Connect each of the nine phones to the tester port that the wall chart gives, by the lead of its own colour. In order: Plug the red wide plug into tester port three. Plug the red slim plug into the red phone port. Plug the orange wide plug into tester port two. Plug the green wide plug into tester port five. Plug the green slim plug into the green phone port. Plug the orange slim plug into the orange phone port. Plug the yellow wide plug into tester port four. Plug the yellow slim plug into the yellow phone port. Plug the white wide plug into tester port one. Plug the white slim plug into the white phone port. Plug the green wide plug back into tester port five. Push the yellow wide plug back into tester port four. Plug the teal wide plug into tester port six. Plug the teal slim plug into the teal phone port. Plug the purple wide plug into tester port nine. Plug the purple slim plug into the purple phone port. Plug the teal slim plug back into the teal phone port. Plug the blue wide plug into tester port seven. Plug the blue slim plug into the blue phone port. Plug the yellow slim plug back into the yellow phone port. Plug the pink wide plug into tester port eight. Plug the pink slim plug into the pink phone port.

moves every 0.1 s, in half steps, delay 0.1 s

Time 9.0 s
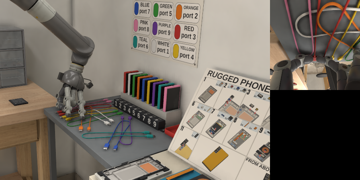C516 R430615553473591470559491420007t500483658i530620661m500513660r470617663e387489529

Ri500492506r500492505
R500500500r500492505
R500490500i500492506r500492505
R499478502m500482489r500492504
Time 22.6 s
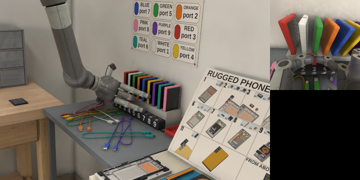C516 R501602566578543546554493416002t500485657i530621661m500510659r470618662e421478518

R502502501t500496501i500503497m500506501r500503497
Rr500504497
Rt500497501
R498500499t500497501i500501499
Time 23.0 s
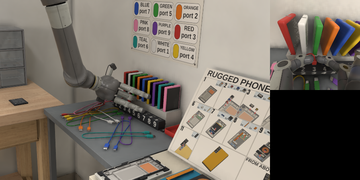C516 R501602566577544546553494416009t500483657i530624658m500516660r470621661e422478518

R484490491498506506500t500497501
R471480485494514510500
R465472483491524516500
R467472483489530522500t500501500
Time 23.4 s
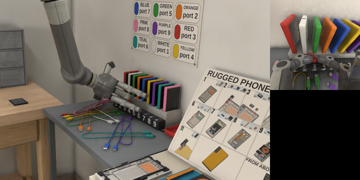C516 R498600564578548541549494413013t500480658i530625657m500517660r470625657e419473518

R473474485489528525500e454444498
R475476486490526523500e446454501
R475478489489526522500
R472480492492526522500e489464488
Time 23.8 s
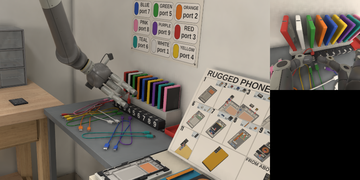C516 R492595560575563521531495405012t500481658i530625657m500517660r470625656e409461518

R470486492495528525500e533462471
R469488490496528526500e562466458
R462488489495532530500e584474448
R454490489494536534500e592486445
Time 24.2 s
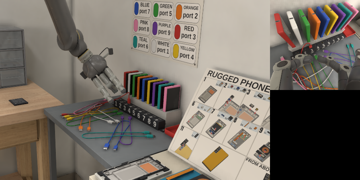C516 R485592557565576504513495401012t500481658i530625657m500517660r470625656e413454512

R450494491499540538500e579494451
R448500490503540539500
R448504487506540539500
R449508485506540539500
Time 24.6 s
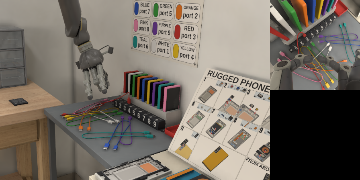C516 R473591555541590488485494401012t500481658i530625657m500517660r470625656e429451503

R451512487509540539500e566516454
R452516485513542537500e583524437
R453520484517540536500e592530424
R453522484518540534500e593538416
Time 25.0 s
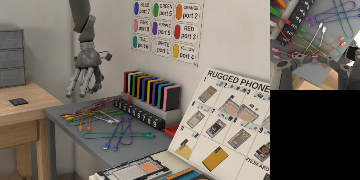C516 R461594552511599487457493410012t500481658i530625657m500517660r470625656e443454493

R453526484521540534500e579536417
R455528485525540532500e571540414
R458530485523538528500e563544417
R465532486522536527500e550542430
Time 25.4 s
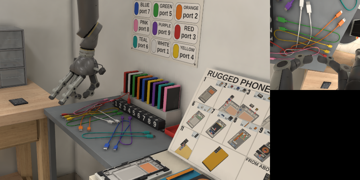C516 R450599549486599504434493426012t500481658i530625657m500517660r470625656e459461476

R477538490519528521500
R488542495515518513500
R497532497508510507500
hold
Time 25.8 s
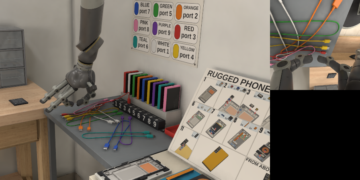C516 R444607547474594521420492440012t500481658i530625657m500517660r470625656e467470465

R500502500502500501500
hold
hold
R500508500
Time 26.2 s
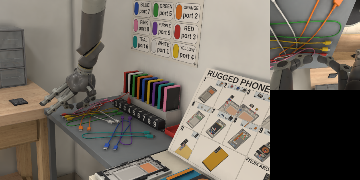C516 R444609547473594523420491441012t500481658i530625657m500517660r470625656e468472464

R500522500
R500526500
R500520500
R500516500
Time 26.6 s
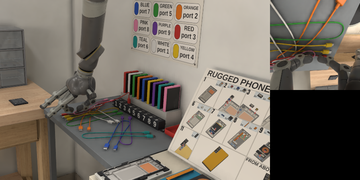C516 R444613547473594523420491441012t500481658i530625657m500517660r470625656e469475465

R498516499
R498512499
hold
hold
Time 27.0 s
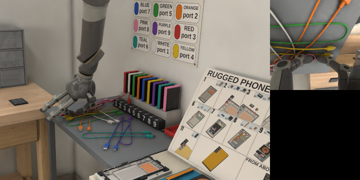C516 R444616547473594523420491441012t500481658i530625657m500516660r470625656e469477466

Rt500505500m500495500
hold
hold
R500500500t500504500m500495500
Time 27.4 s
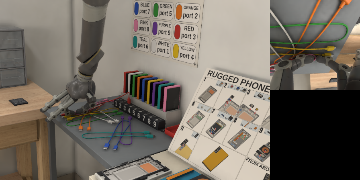C516 R444616547473594523420491441004t500485658i530625657m500513660r470625656e469477466

Rt500504500m500495500
Rt500504500m500495500
Rt500504500m500495500
Rt500504500m500495500
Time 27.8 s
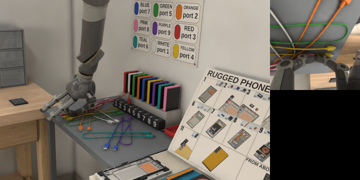C516 R444616547473594523420491441000t500488658i530625657m500509661r470625656e469477466

Rt500500499m500497499
Rt500503498i500498502m500495497r500497502
Rt500504497i500493506m500493496r500493506
Ri500493506r500493506
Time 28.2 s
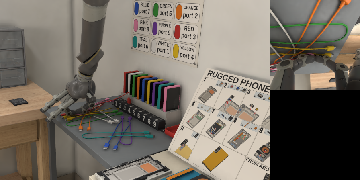C516 R444616547473594523420491441000t500488659i530624658m500508661r470623658e469477466

Ri500492506r500492506
Ri500492506r500492506
Ri500492506r500492506
Ri500492505r500492505
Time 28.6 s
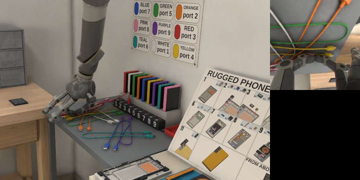C516 R444616547473594523420491441000t500488659i530614665m500508661r470614665e469477466

R499496502i500493505r500492505
R495482503i500494503r500493504
R487470510t500504498i500496502m500495497r500496502
R470476519i500500499r500501500
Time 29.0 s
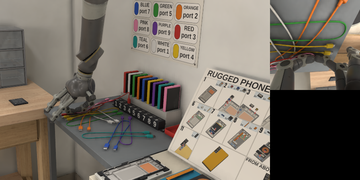C516 R443613548473594523420491441000t500488659i530605671m500508661r470605671e468475466

R458488530i500504498r500504498
R446498538r500505497
R441500539i500503498
R436500529i500502499
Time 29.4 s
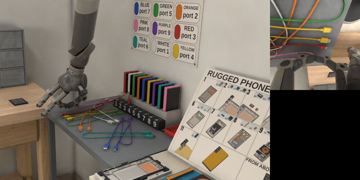C516 R433611555473594523420491441000t500488659i530608669m500508661r470608669e464472473

R430500517r500502499
R430500495
R433500480
R438498473i500499500r500499500
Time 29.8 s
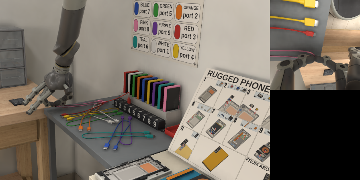C516 R418611556473594523420491441000t500488659i530610668m500508661r470611668e457468484

R447502476
R468514485r500499501
R487520494i500499501r500499501
R497514497i500500501r500499501
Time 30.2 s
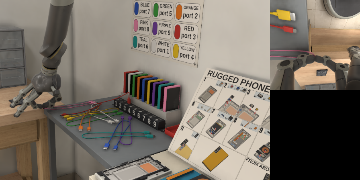C516 R408613552473594523420491441000t500488659i530609668m500508661r470610668e449462491

Ri500501500r500500499
Rr500501499
Ri500502499
Ri500501499
Rt500502498i500502498m500497498r500503499
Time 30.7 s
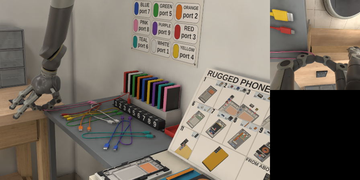C516 R408614552473594523420491441000t500488659i530611668m500508661r470610668e449464492

Rt500497499i500507494m500503499r500508494
Rt500493499i500513490m500509499r500512491
Rt500492499i500512491m500510499r500511491
Rt500494500
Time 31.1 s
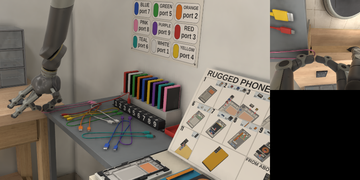C516 R408614552473594523420491441005t500484658i530621661m500513660r470620661e449464492

hold
Ri500501499
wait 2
R500498500
R500488500
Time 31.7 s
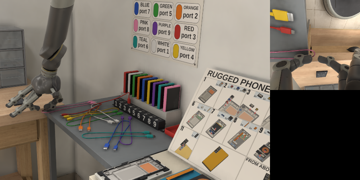C516 R408614552473594523420491441015t500480658i530623658m500518660r470624657e449464492

R500472500
R500460500
R500458500
R500464500
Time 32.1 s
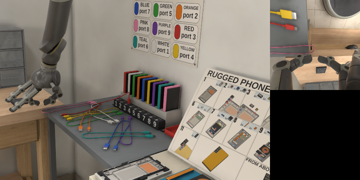C516 R408607552473594523419492441015t500480658i530623658m500518660r470624657e449459489

R500468500
R501478498
hold
hold
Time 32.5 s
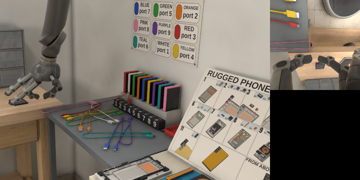C516 R408601552473594523420491441015t500480658i530623658m500518660r470624657e449455486

R510492498500484503500t500502500m500499500
R521480497502468504500t500502499i500501499m500498499r500499501
R535474493502458507500t500503499i500497502m500496499r500493506
R539472491502450510500t500501500i500501498m500499500r500501500
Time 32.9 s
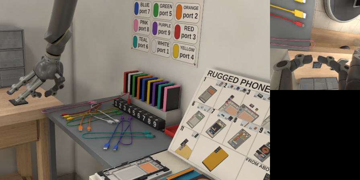C516 R411599551468593519430491429013t500481657i530623659m500517659r470624658e456459479

R539478494502446510500t500502499i500500499m500497499r500497502
R541488495502444510500t500499501i500503497m500501501r500504497
R539498494499444510500i500503497
R539506494498444511500e515580505
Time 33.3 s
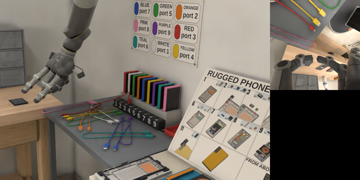C516 R420594549457590504467488406010t500482657i530617664m500516659r470623658e468475467

R536512494497444510500i500505496e506580518
R536520494496446507500
R531526495496446507500
R527532497495444506500i500505496
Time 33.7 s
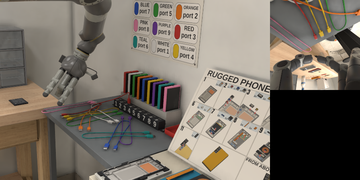C516 R429597547453587483509486401012t500481658i530620661m500516660r470625657e469490470

R520538499493446505500i500504496
R514542499493450505500e468572552
R506540500495458503500i500504496
R500532500496470502500
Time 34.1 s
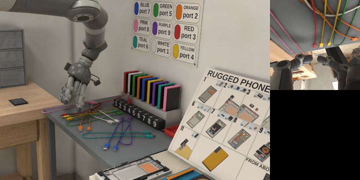C516 R433605546459583462547484413012t500481658i530621661m500516660r470625657e463503482

R497516500
R497506500498496499500
hold
hold
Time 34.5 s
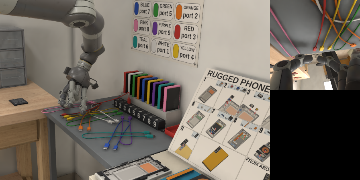C516 R433608546463582457556483419012t500481658i530621660m500516660r470625657e460508487

R504506501501510498500
R511512499503518497500
R513514498501520498500
R508512499501518498500i500505496
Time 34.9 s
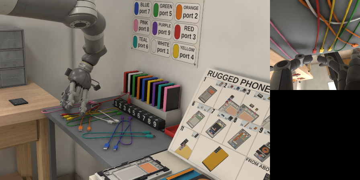C516 R435610546461583461549483414012t500481658i530621660m500516660r470625657e461508485

R506514500501512498500
R503518500i500503497
R502520501500502500500
R500518500
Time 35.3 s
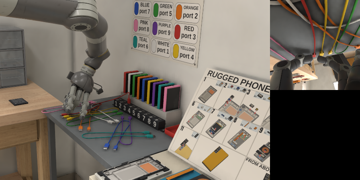C516 R436614546458583464542483411012t500481658i530625657m500516660r470625657e462510483

R500510500
hold
hold
Rt500504500m500496501
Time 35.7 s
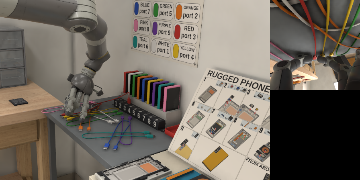C516 R436615546458584464542483411011t500481658i530625656m500516660r470625657e461511484

Rt500505500
R500502497m500495500
Rt500504500m500495500
Rt500501500m500495500
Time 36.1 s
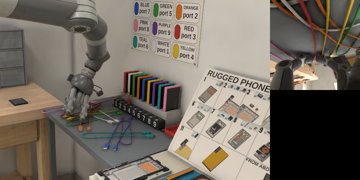C516 R436615546458584464542483411003t500485658i530625656m500512660r470625657e461511484

Rt500498500
Rt500503498i500497503m500495497r500499501
Rt500508495i500493506m500489493r500495504
Rt500511493i500493506m500485490r500492507
